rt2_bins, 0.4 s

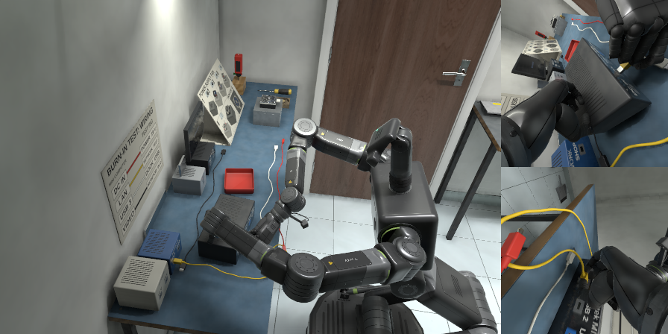R 536 88 37, 71 -5 -70, 7 100 0, 4, tips 18 33 107, 18 58 109, 6 45 62, -10 43 56, -22 42 51. L 661 113 83, 34 -5 -94, 11 99 -1, 11, tips 17 -29 107, 18 -65 108, 6 -44 74, -10 -40 66, -22 -39 59. Base. Camera 415 1005 1112, 11 -78 -62, -99 -15 2

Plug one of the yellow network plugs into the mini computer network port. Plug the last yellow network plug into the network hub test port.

0 130 129 129 128 128 128 255 128 130 127 129 126 127 128 128 129 128 128 128 128 128 128 128 128 128 128 128 128 219 128 128 128 128 127 128 128 128 128 128 128 128 128 128 128 128 128 128
